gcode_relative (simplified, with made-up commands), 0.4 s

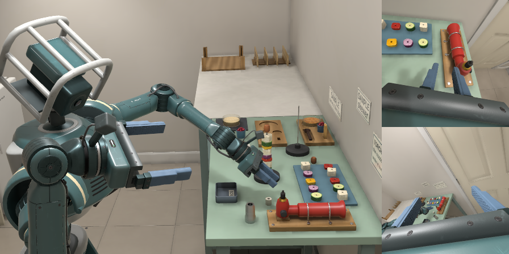R 361 -384 1406, 85 49 -17, 42 -84 -34, 110. L 606 240 997, 74 -18 -65, -25 -97 -1, 31. Base. Camera 455 -1131 1754, -7 92 -38, 100 5 -6

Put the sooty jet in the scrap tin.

T2 G91 G1 X16.0 Y-55.1 Z32.0
